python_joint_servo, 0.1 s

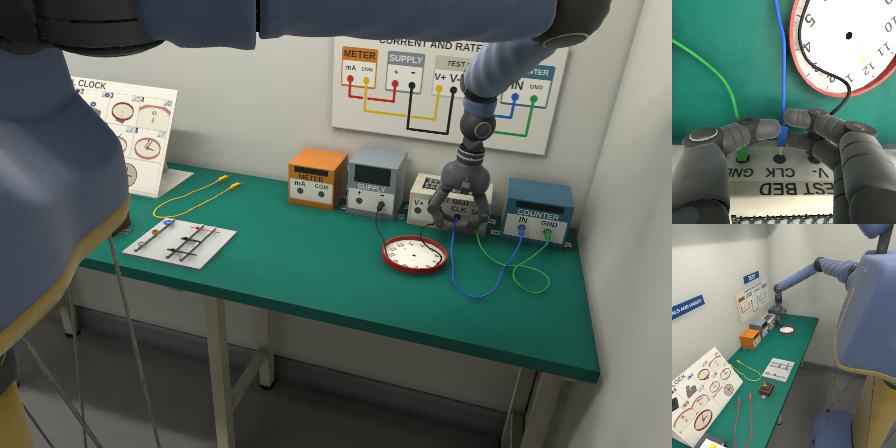R joints 93 68 -122 83 -60 7 22, 702 -685 41, 2 6 -100, 10 99 6, 3, tips 0 -15 158, 15 9 159, -15 12 160. Torso joints 801. Base. Camera -488 -603 660, 87 15 -47, 19 -98 4
arm.servo_j([1.631, 1.182, -2.123, 1.453, -1.041, 0.122, 0.385])
arm.gripper.move(0.003)
arm.move_thumb(0.000, -0.015, 0.158)
arm.move_index(0.015, 0.009, 0.159)
arm.move_middle(-0.015, 0.012, 0.160)
torso.move(0.801)
base.move(0.000, 0.000, 0.000)

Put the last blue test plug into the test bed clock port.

arm.servo_j([1.627, 1.167, -2.121, 1.431, -1.042, 0.130, 0.380])
arm.gripper.move(0.000)
arm.move_thumb(0.000, 0.004, 0.145)
arm.move_index(0.015, -0.007, 0.149)
arm.move_middle(-0.015, -0.006, 0.150)
